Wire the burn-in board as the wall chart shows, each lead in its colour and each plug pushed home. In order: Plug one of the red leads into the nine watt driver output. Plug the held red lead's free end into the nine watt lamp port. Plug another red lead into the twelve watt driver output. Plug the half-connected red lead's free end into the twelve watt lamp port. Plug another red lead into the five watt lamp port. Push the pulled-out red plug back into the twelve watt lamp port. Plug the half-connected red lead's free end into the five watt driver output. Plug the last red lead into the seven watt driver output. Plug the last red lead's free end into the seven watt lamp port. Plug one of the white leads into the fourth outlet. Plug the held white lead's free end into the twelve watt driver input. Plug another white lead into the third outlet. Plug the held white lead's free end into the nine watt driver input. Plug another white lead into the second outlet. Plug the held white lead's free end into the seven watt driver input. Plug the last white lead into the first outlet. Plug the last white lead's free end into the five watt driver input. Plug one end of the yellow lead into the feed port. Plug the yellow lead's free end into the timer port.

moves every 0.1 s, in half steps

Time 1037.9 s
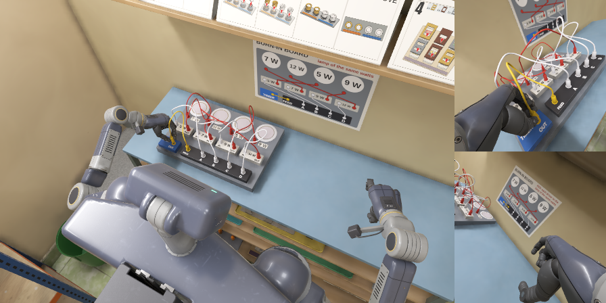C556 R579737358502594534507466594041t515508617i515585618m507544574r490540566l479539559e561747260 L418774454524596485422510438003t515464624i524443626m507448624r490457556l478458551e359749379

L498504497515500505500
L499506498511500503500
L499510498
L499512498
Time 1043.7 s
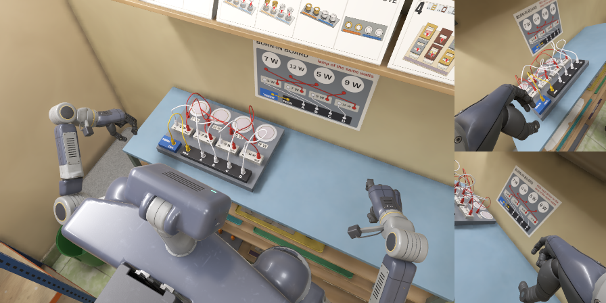C556 R579737358502594534507466594041t515508617i515585618m507544574r490540566l479539559e561747260 L388745439523597492422513439026t515473625i524432625m506433626r490460566l479461560e352744369

L461442486
L473460491
L484476493
L492488495
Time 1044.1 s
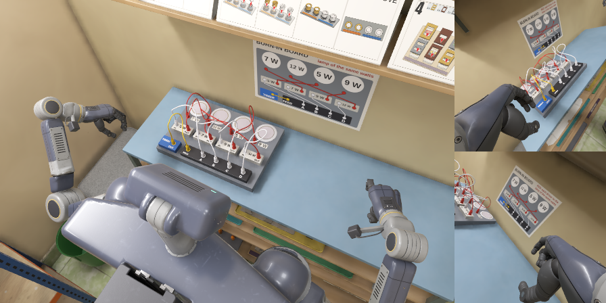C556 R579737358502594534507466594041t515508617i515585618m507544574r490540566l479539559e561747260 L381735437523597492422513439026t515473625i524432625m506433626r490460566l479461560e350738370

hold
hold
hold
hold
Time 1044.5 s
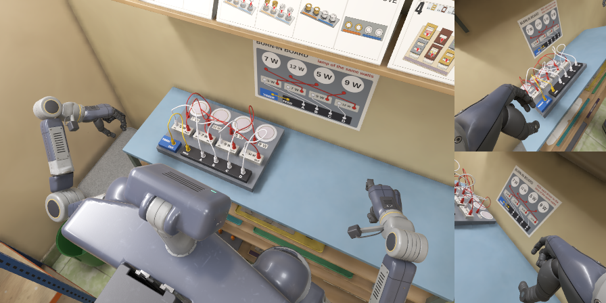C556 R579737358502594534507466594041t515508617i515585618m507544574r490540566l479539559e561747260 L381735437523597492422513439026t515473625i524432625m506433626r490460566l479461560e350738370

hold
hold
hold
hold
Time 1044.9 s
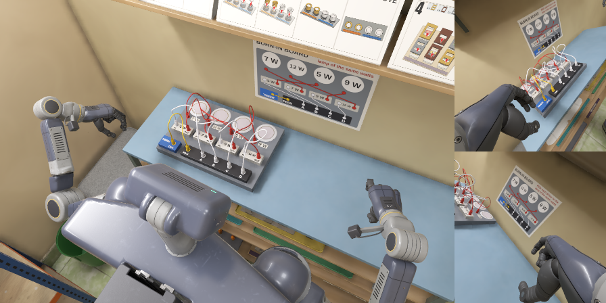C556 R579737358502594534507466594041t515508617i515585618m507544574r490540566l479539559e561747260 L381735437523597492422513439026t515473625i524432625m506433626r490460566l479461560e350738370

done
